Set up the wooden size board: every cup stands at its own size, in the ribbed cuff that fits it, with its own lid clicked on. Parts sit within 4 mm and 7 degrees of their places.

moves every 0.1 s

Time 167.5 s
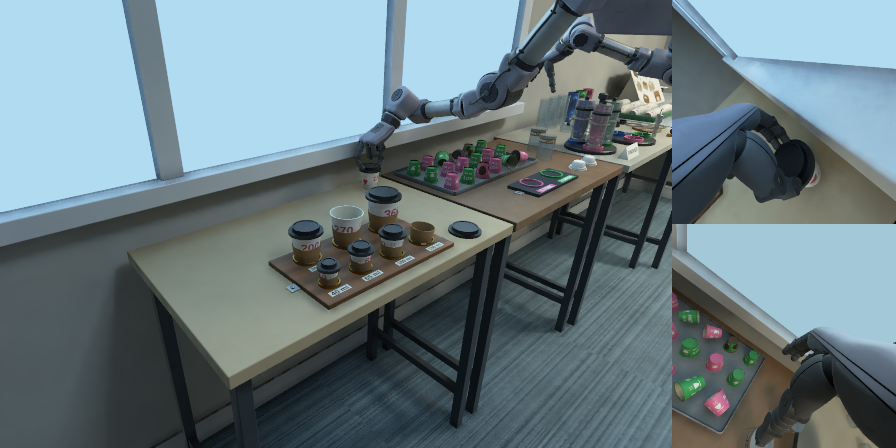C525 R685556657500600500436500577096t515488623i526605624m505606625r484606622l460602603e767533596 L528605584500600500591500542048t515486624i523423625m505422625r488457555l472460551e607540537

L499487497
L497485497
L498488498
L500493498t500492499i500506499m500504499
hold
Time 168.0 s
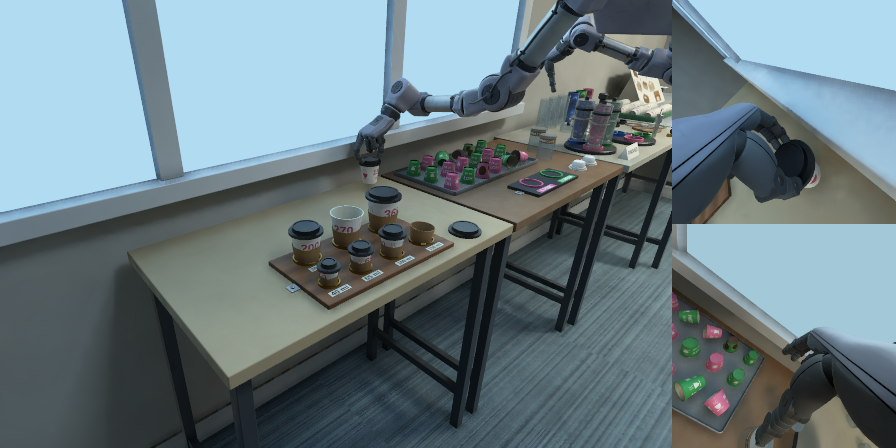C525 R685556657500600500436500577096t515488623i526605624m505606625r484606622l460602603e767533596 L527599583500600500591500542048t515486624i523423625m505422625r488457555l472460551e607541536

hold
hold
hold
L504497493
L509494485
L515492473
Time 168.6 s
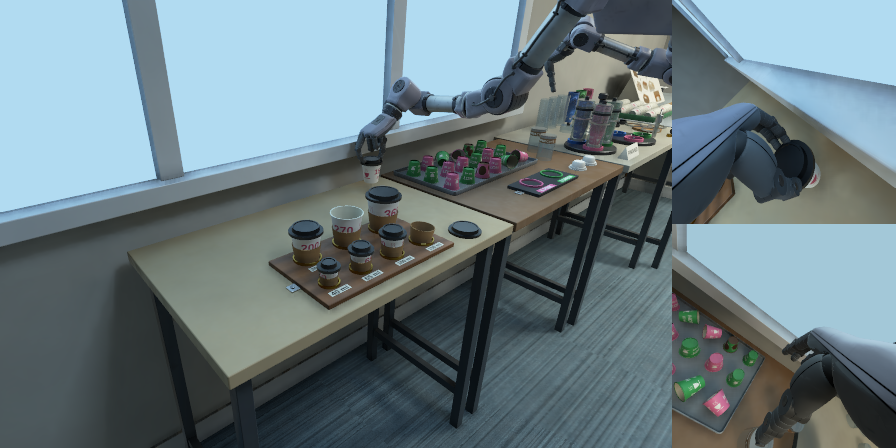C525 R685556657500600500436500577096t515488623i526605624m505606625r484606622l460602603e767533596 L529598580500600500591500542048t514486624i523423625m505423625r488457555l472460551e610543533

L518489463
L519487456
L518486452
L517487450
L515487449
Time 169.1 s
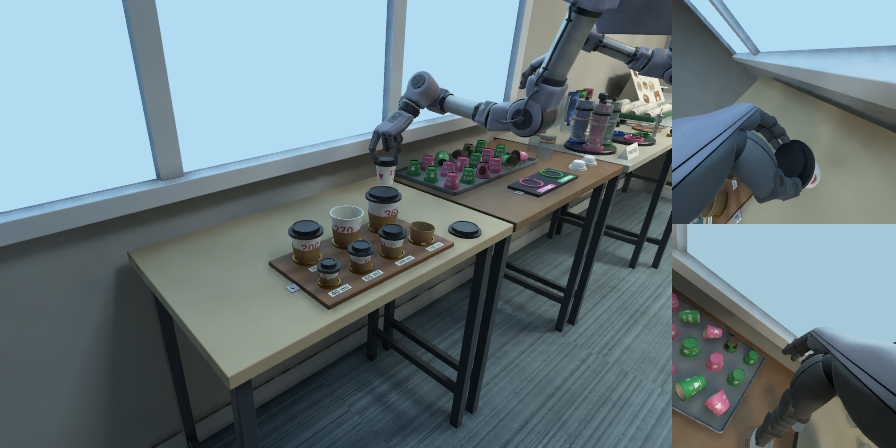C525 R685556657500600500436500577096t515488623i526605624m505606625r484606622l460602603e767533596 L538591557500600500591500542048t514486624i523423625m505423625r488457555l472460551e622553513

L515488448
L514488448
L513489449t500491500
L512490449
L511492448
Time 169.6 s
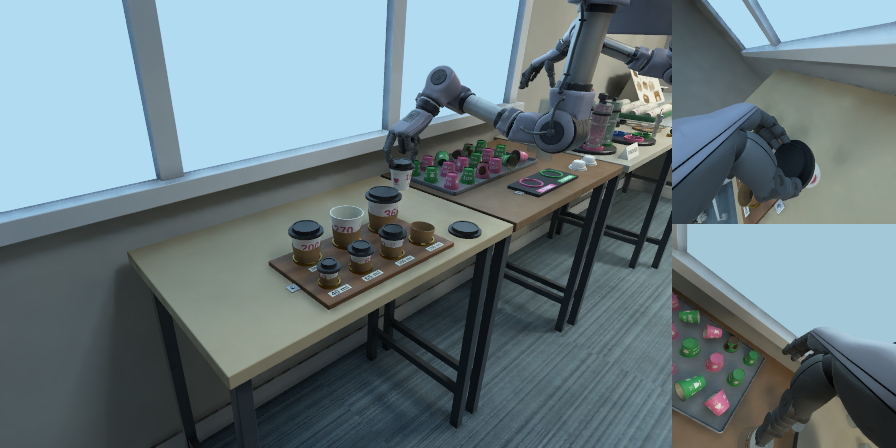C525 R685556657500600500436500577096t515488623i526605624m505606625r484606622l460602603e767533596 L545585529500600500591500542048t513487624i523424625m505423625r488457555l472460551e627556486

L511493447
L510495447
L509497447
L509500446
L508504448
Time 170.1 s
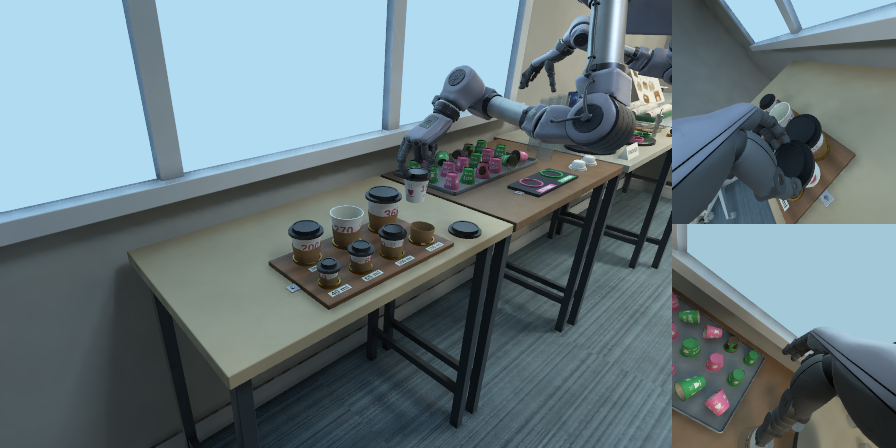C525 R685556657500600499436500577096t515488623i526605624m505606625r484606622l460602603e767533596 L550583500500600500591500542048t513486624i523424625m505423625r488457555l472460551e622540444

L507512455
L505518465
L503519479
L501516491
L500509498
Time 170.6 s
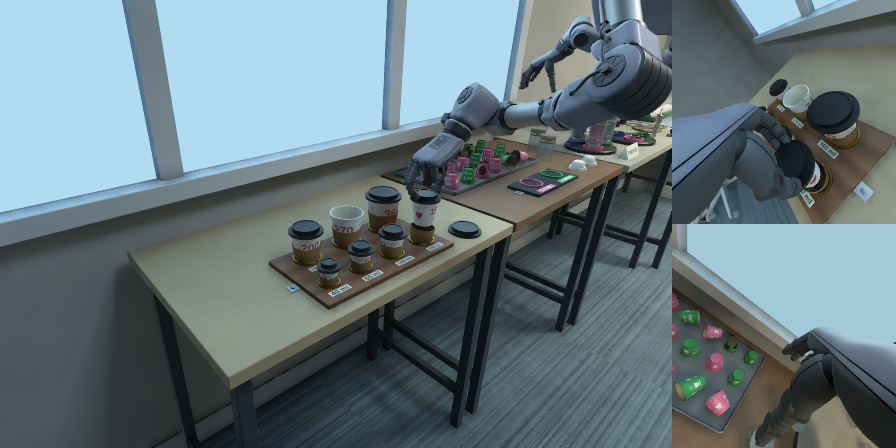C525 R685556657500600500436500577096t515488623i526605624m505606625r484606622l460602603e767533596 L552591485500600500591500542048t513486624i523424625m505423625r488457555l472460551e617522426

hold
hold
L500500500
hold
hold
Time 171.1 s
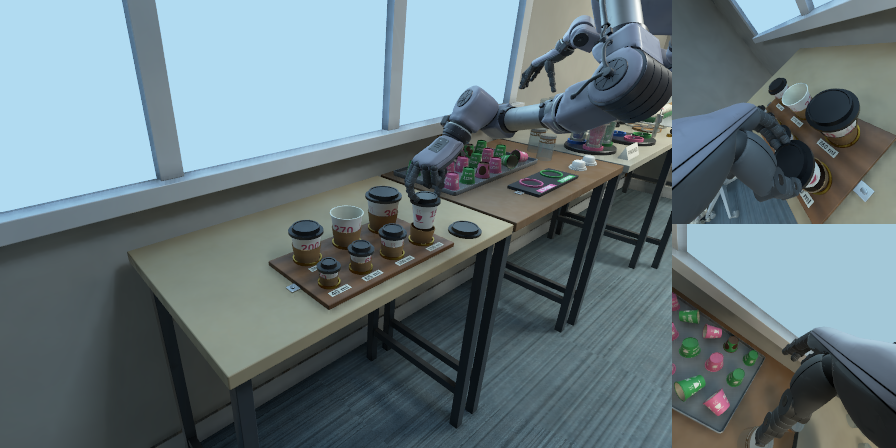C525 R685556657500600500436500577096t515488623i526605624m505606625r484606622l460602603e767533596 L552591485500600500591500542048t513486624i523424625m505423625r488457555l472460551e618523427

hold
L499519500t501495500i500502500m500502500
L499536500t500501500i500501500m500501500
L502532502i500499500m500499500
L501514501i500499500
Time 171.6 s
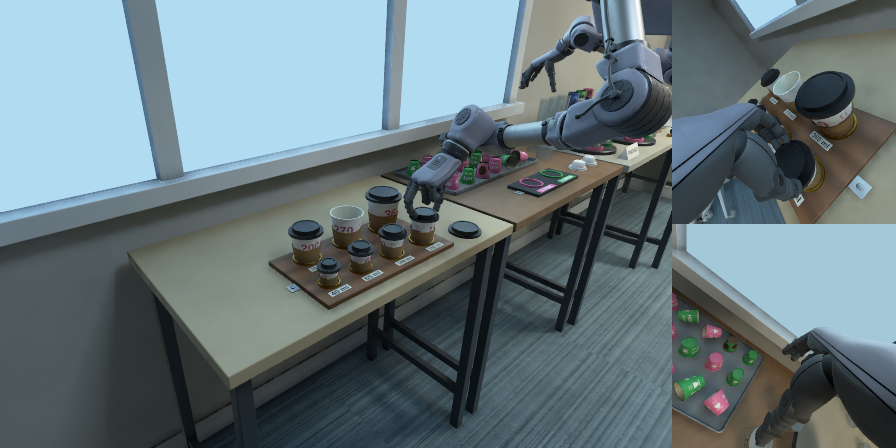C525 R686556657500600500436500577096t515488623i526605624m505606625r484606622l460602603e767533596 L553602485500600500591500542051t513488624i523423625m505422625r488457555l472460551e625531433

Lt500501500i500498500m500498500
hold
L500499500t500505500i500495500m500495500r500500501
L500498500t501507500i501490500m500491500r500502505l500501504
L500498500t501505500r500501505l501503505
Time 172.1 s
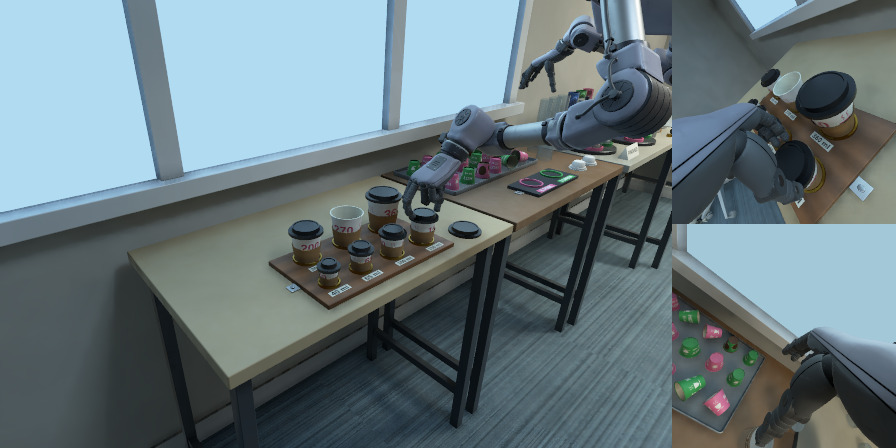C525 R685556657500600500436500577096t515488623i526605624m505606625r484606622l460602603e767533596 L552602485500600500591500542063t514493625i524415625m505415625r488459558l472461552e625531433

Lt501502500i500495500r500501505l501502506
Lt501500500m500499500r500501506l500501505
Ll500500504
L500497500t501502500i500498500m500498500r500501504
L504484502500503500500t500505500i500495500m500495500
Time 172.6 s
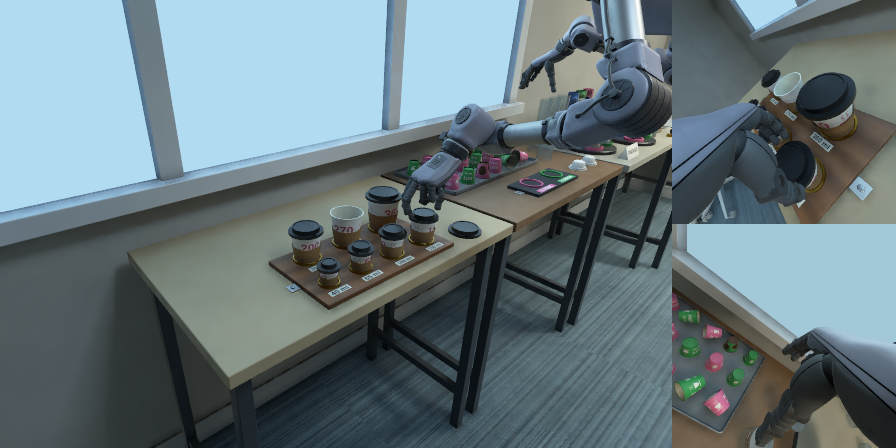C525 R685556657500600500436500577096t515488623i526605624m505606625r484606622l460602603e767533596 L553600485500600500591500542068t515495625i524411625m505411625r489460565l473462559e625531433

L510472506500507500500t500509500i501492500m500491500
L525477514500511500500t500508500i501492500m500492500
L540490522500515500500
L547506526500516499500
L545518525500516500500t500501500
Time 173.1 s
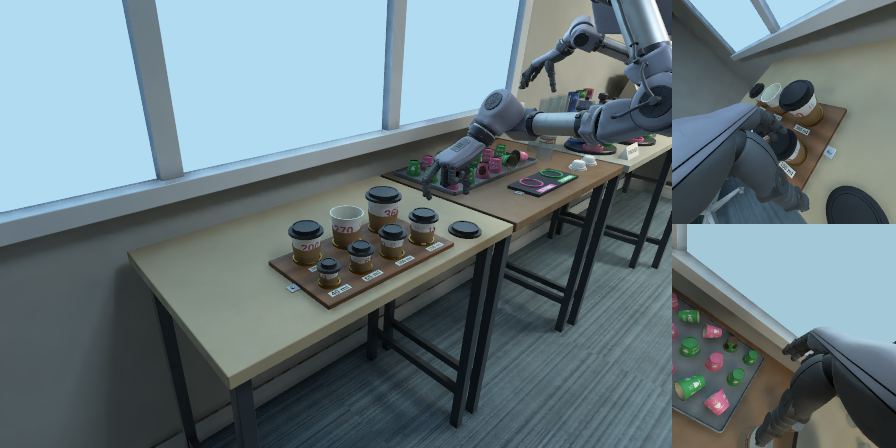C525 R685556657500600500436500577096t515488623i526605624m505606625r484606622l460602603e767533596 L570595494500600499598500519086t515504624i525402625m505403625r489460566l473462559e642532435

L540528523501516500500
L536535520501515500500
L527539514500514500500
L517538509501513500500
L508530504501509500500
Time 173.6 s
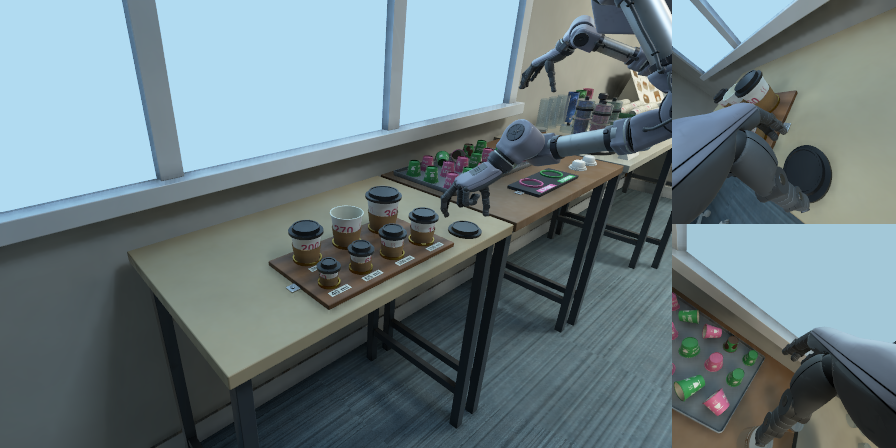C525 R685556657500600500436500577096t515488623i526605624m505606625r484606622l460602603e767533596 L584613502500600499600500493087t515504624i525402625m505403625r489460566l473462559e665536449

L503521501
L501510501
hold
hold
L500500499500501500500
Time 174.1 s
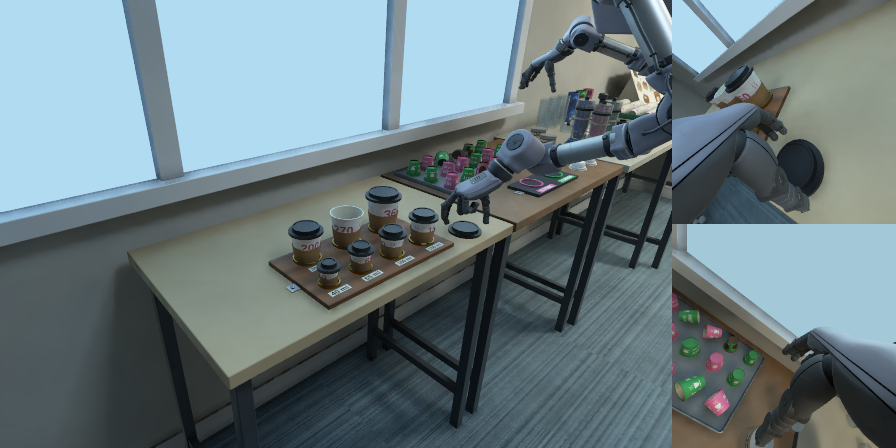C525 R685556657500600500436500577096t515488623i526605624m505606625r484606622l460602603e767533596 L585617502500600500600500492087t515504624i525402625m505402625r489460566l473462559e665537450

hold
hold
hold
L500507500t500497500i500503500m500504500
L500514500t500493500i499507500m500507500
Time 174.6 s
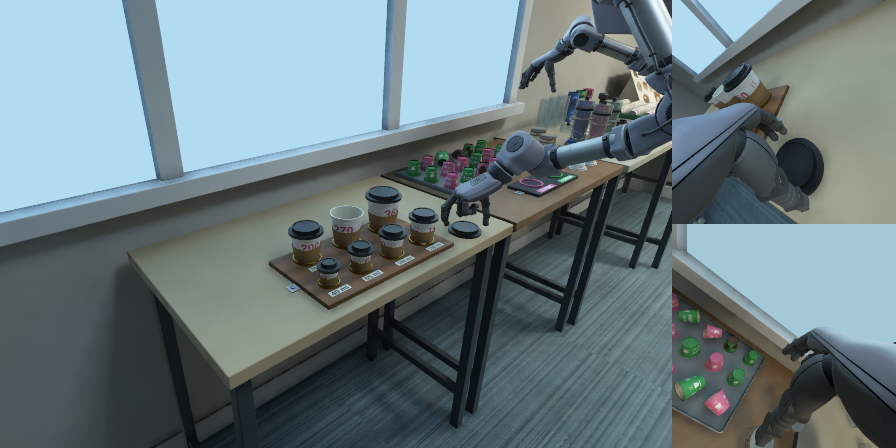C525 R685556657500600500436500577096t515488623i526605624m505606625r484606622l460602603e767533596 L585619502500600500600500491084t515503625i525404625m505404625r489460566l473462559e664537450

L500512500t500491500i499510500m500510500
L500505500t500489500i499511500m500511500
Lt500489500i499511500m500512500
Lt500498500i499511500m500504500
Li500499500m500501500
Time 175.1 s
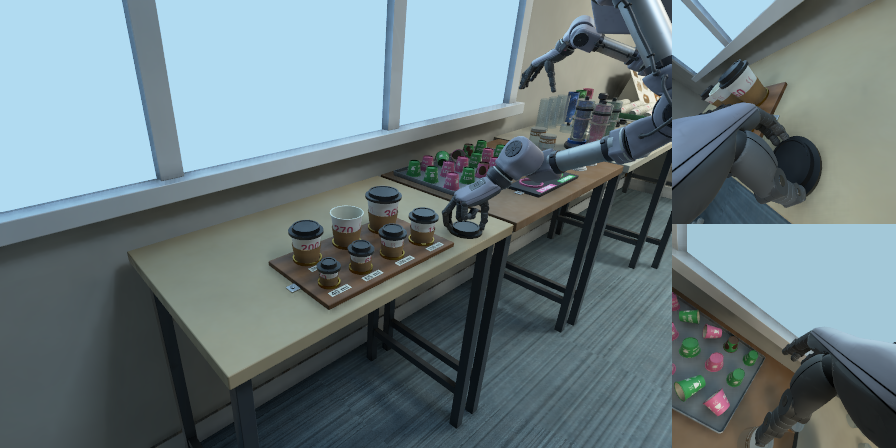C525 R685556657500600500436500577096t515488623i526605624m505606625r484606622l460602603e767533596 L585621502500600500600500491066t515496624i524418626m505414626r489460566l473462559e664537451

Lt501494500i500499500m500502499r500500499l500500499
Lt501489500i500501500m500503499r500500497l500500497
hold
Li500505500m500506500r500500497
Lr500500497l500500498
L500499500t500492500i499507500m500504500l500500498
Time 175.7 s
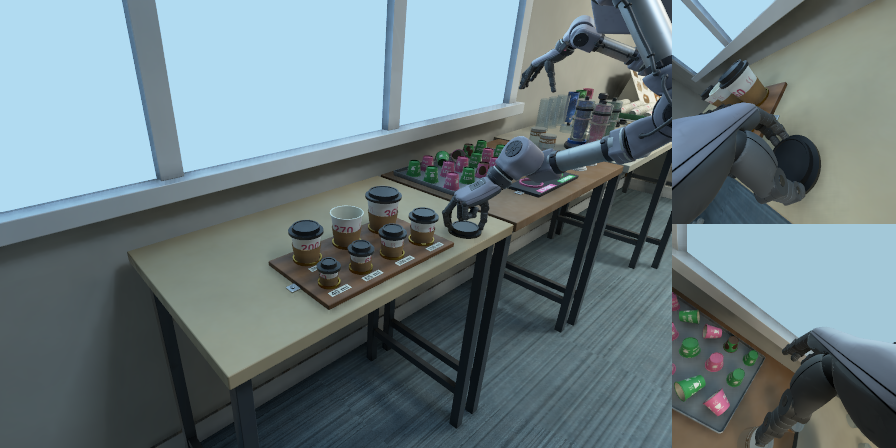C525 R685556657500600500436500577096t515488623i526605624m505606625r484606622l460602603e767533596 L585621502500600500600500491063t515493624i524415626m505415625r489460561l473462556e664537450

L499492500500498499500r500500497l500500498
L498482499500496499500t500491500r500499497l500499498
L492470497500494500500
L485463495500492500500t501491500r500499498l500499498
L474460492500490500500
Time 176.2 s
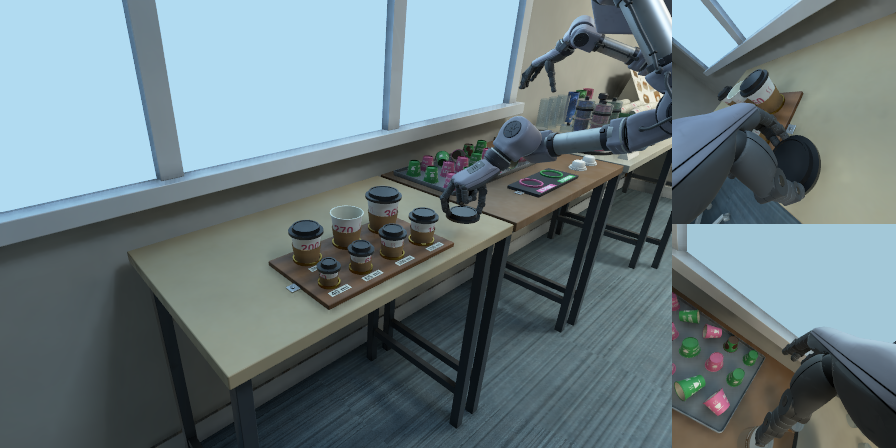C525 R685556657500600500436500577096t515488623i526605624m505606625r484606622l460602603e767533596 L580607501500600500600500501063t514493624i524416626m505415625r488459558l473461553e663536448

L467462490500488500500r500499498l500499498
L461466489499488500500
L458471488499488500500
L456474487499488501500
L454477485499489501500
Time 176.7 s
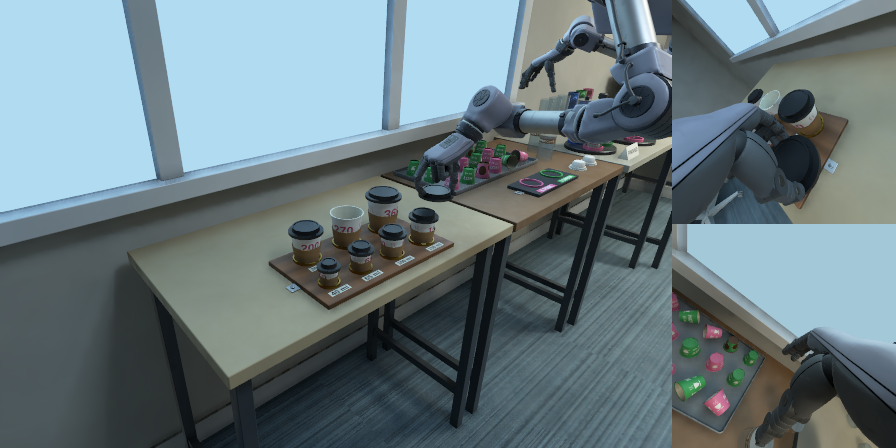C525 R685556657500600500436500577096t515488623i526605624m505606625r484606622l460602603e767533596 L559591494500600500597500523063t515493624i524416626m505415625r488458556l472461551e634533435

L453480486500489500500
L450482485500488500500
L450485485499488500500
L450487484499488500500
L450491485499488500500
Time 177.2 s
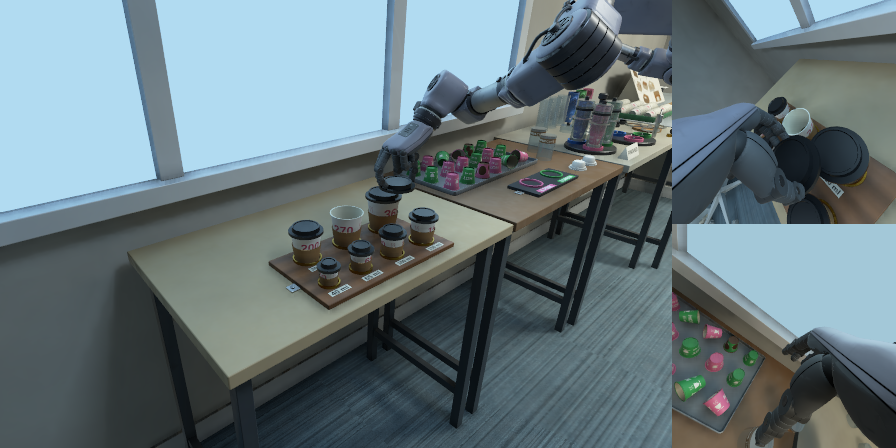C525 R685556657500600500436500577096t515488623i526605624m505606625r484606622l460602603e767533596 L533583487500600500590500543063t515493624i524416626m505415625r488458556l472461551e593510427

L449494484499488501500
L450500485500488501500
L452506485500489501500
L459515487500490500500
L470521491500491500500
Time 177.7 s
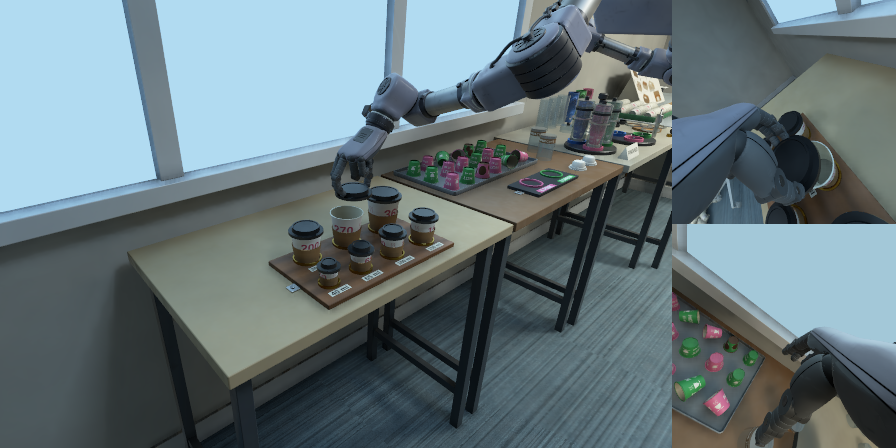C525 R685556657500600500436500577096t515488623i526605624m505606625r484606622l460602603e767533596 L508586479501600501579499561063t515493624i524416626m505415625r488458556l472461551e585515436

L484521495
L494516499499498501500
L499510500499499501500
hold
hold
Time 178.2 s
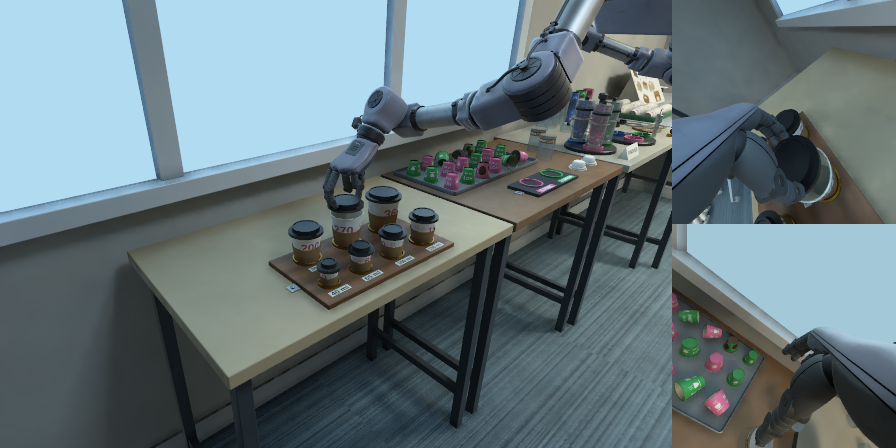C525 R685556657500600500436500577096t515488623i526605624m505606625r484606622l460602603e767533596 L505592479500600500577500564063t515493624i524416626m505415625r488458556l472461551e588526444

hold
hold
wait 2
L501508505
L502515509
L503514509
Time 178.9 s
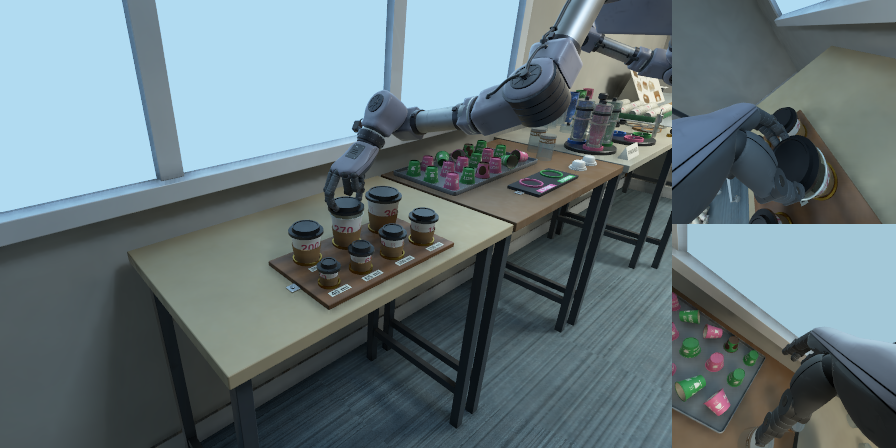C525 R685556657500600500436500577096t515488623i526605624m505606625r484606622l460602603e767533596 L506595480500600500577500564062t515493624i524416626m505415625r488458556l472461551e590530448

L501507504
L499504499
L500506499
L503510499t502491500r500499500l500499499
L504512499
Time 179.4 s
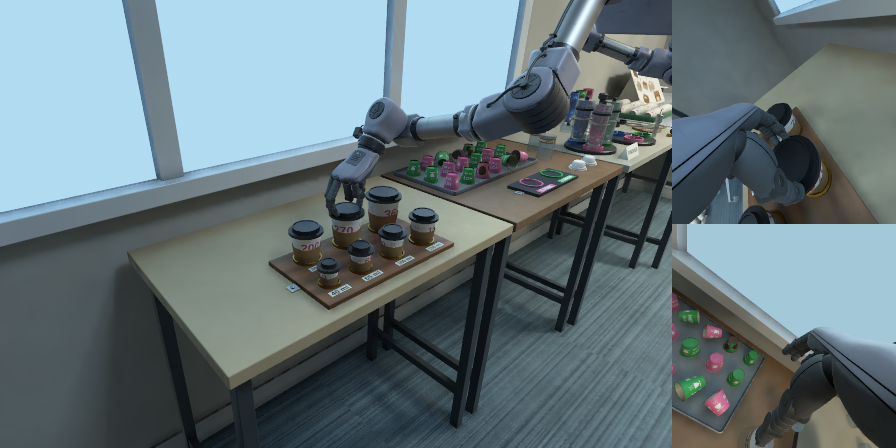C525 R685556657500600500436500577096t515488623i526605624m505606625r484606622l460602603e767533596 L506598481499600500577501564063t515493624i524416626m505415625r488458556l472460551e592533450

L506515498
L508518498
L509519498
L508517498
L505509500
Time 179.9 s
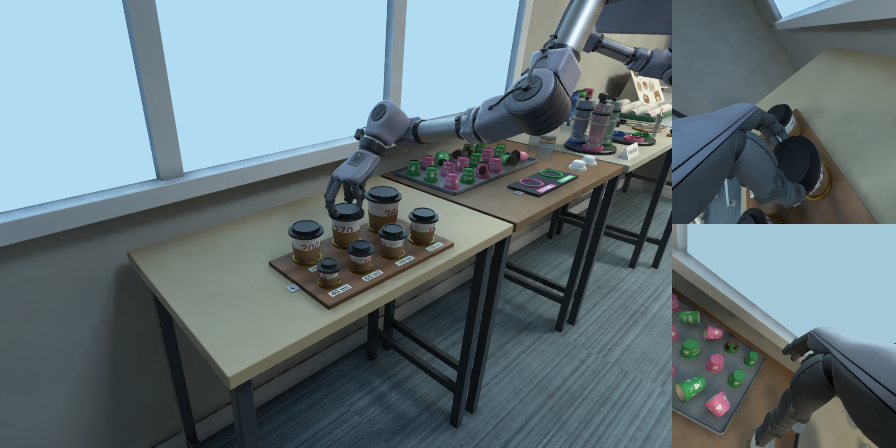C525 R685556657500600500436500577096t515488623i526605624m505606625r484606622l460602603e767533596 L506599481497600499577503564063t515495624i524417625m505417624r488457556l472460550e593534450

L502499501
L500492500
L499485498t500491500m500504500
L498482497
L499486497
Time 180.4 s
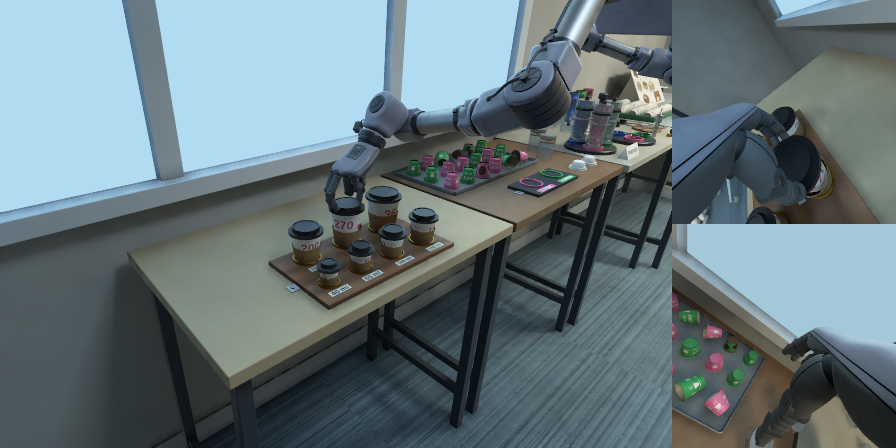C525 R685556657500600500436500577096t515488623i526605624m505606625r484606622l460602603e767533596 L506594480499600500577501564062t515493624i524416626m505416625r488457556l472460550e590529447

L500493499
hold
hold
hold
hold
L500512502t500495500i500503500m500502500
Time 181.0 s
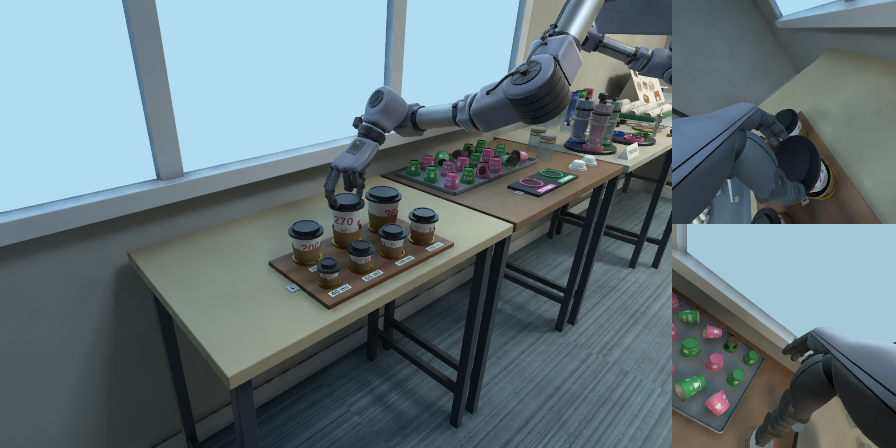C525 R685556657500600500436500577096t515488623i526605624m505606625r484606622l460602603e767533596 L506592480500600500577500564062t515493624i524416626m505416625r488457556l472460550e589528445

L501521504t501500500i500501500m500501500
L502519504t500501500i500499500m500499500
L501508501
Lt500501500i500499500m500498500
Lt500501500i500498500m500498500
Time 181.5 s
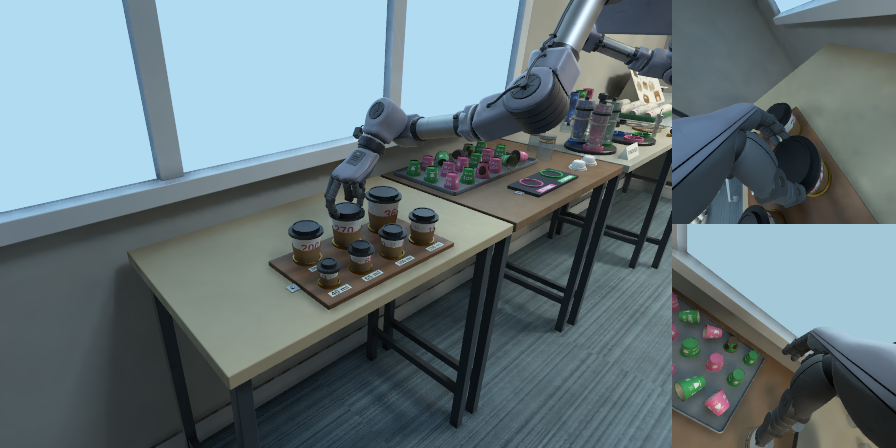C525 R685556657500600500436500577096t515488623i526605624m505606625r484606622l460602603e767533596 L506598481500600500577500564066t515495624i524415626m505415625r488457556l472460550e592533450

L500499500t500505500i500495500m500495500
L500498500t500507500i501492500m500490500r500502505l500501504
Lt500505500m500492500r500501505l500501505
Lr500501505l500501505
Li500498500r500501505l500501504
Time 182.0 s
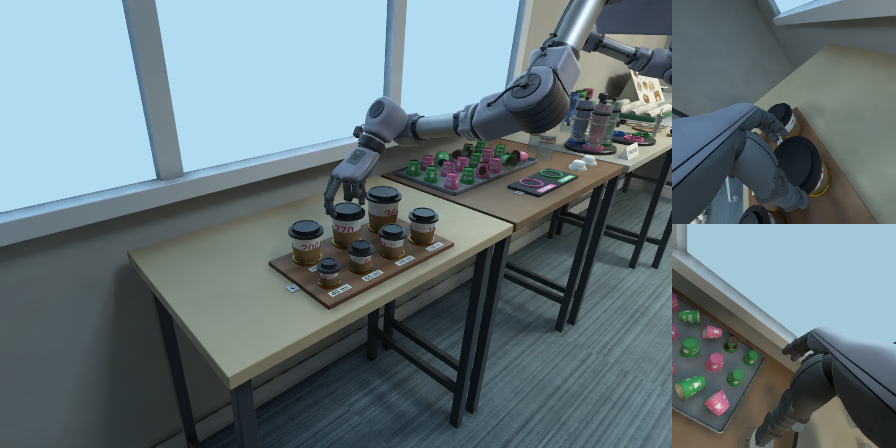C525 R685556657500600500436500577096t515488623i526605624m505606625r484606622l460602603e767533596 L506598481500600500577500564081t515501624i525406626m505405625r488459561l472461555e592533450

Lr500501505l500501504
L500497500r500501504l500501503
L500483500l500501502
L500466501
L501453502
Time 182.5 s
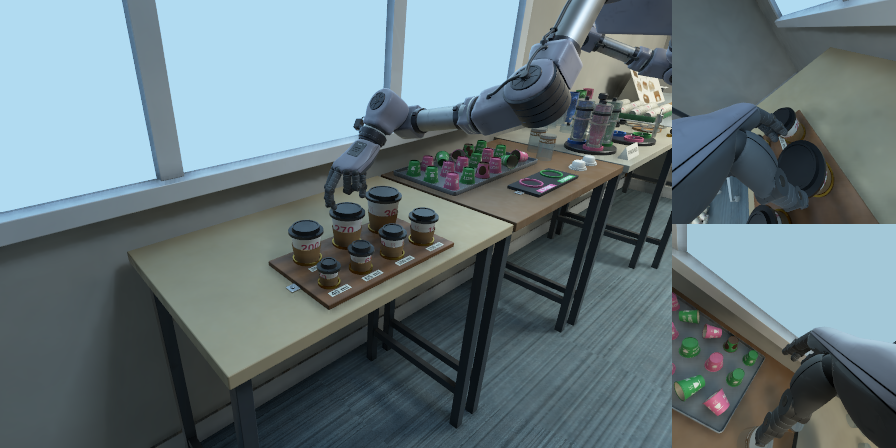C525 R685556657500600500436500577096t515488623i526605624m505606625r484606622l460602603e767533596 L506591481500600500577500564081t515501624i525405626m505405625r489460566l473462559e589528446

L504447506
L509449513
L514456519
L516473520
L514487518
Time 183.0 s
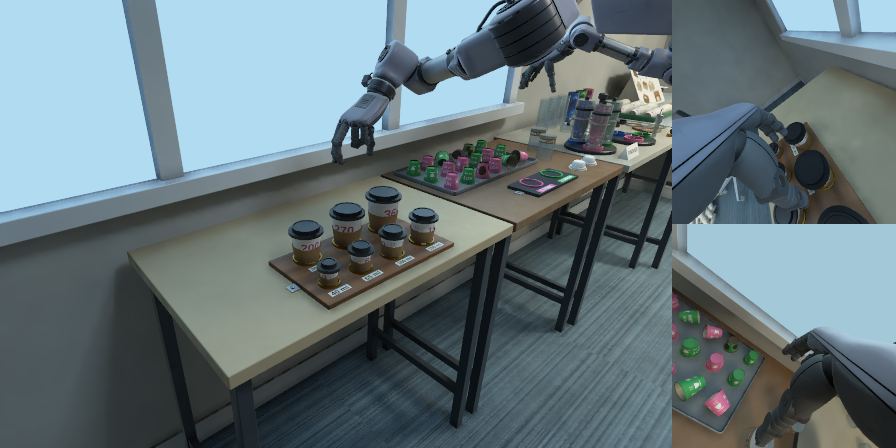C525 R685556657500600500436500577096t515488623i526605624m505606625r484606622l460602603e767533596 L511568488499600500577501564081t515501624i525405626m505405625r489460566l473462559e576503436

L509496512
hold
hold
hold
hold
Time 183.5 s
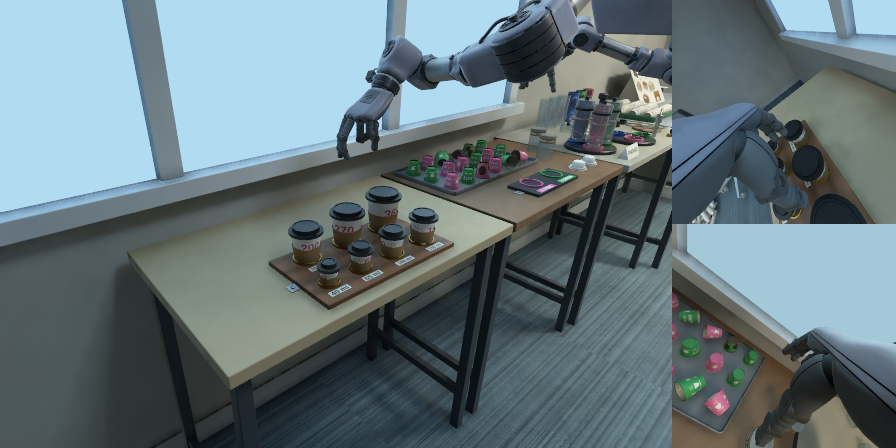C525 R685556657500600500436500577096t515488623i526605624m505606625r484606622l460602603e767533596 L513567491500600500577500564081t515501624i525405626m505405625r489460566l473462559e578509438

hold
L500500500
hold
hold
hold
hold
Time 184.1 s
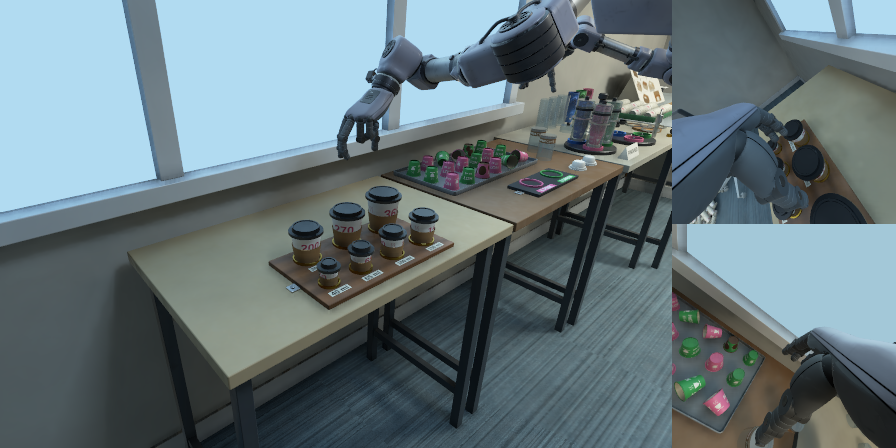C525 R685556657500600500436500577096t515488623i526605624m505606625r484606622l460602603e767533596 L513567491500600500577500564081t515501624i525405626m505405625r489460566l473462559e578509438

hold
hold
hold
hold
hold
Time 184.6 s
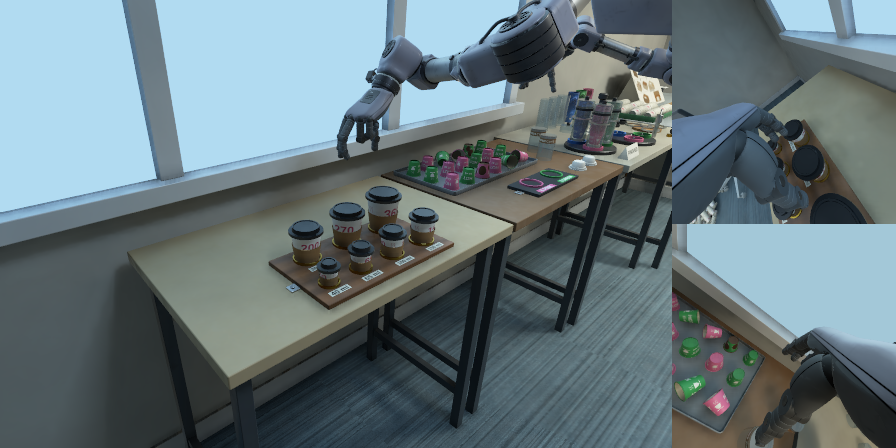C525 R685556657500600500436500577096t515488623i526605624m505606625r484606622l460602603e767533596 L513567491500600500577500564081t515501624i525405626m505405625r489460566l473462559e578509438

done
